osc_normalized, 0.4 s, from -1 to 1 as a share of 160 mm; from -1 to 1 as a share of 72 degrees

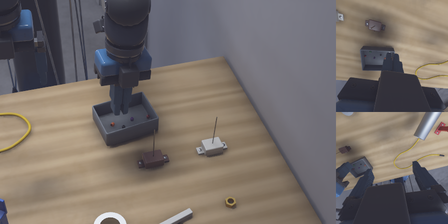R 612 -8 242, 0 0 -100, 0 -100 0, 94. L 598 179 130, 10 -9 -99, 17 -98 10, 5. Camera 1355 82 905, -67 17 -72, 20 98 5

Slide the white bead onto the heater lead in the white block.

[0.000, 0.000, 0.000, 0.000, 0.000, 0.000, -1.00, -0.178, -0.080, -0.291, -0.021, -0.019, 0.042, 1.00]
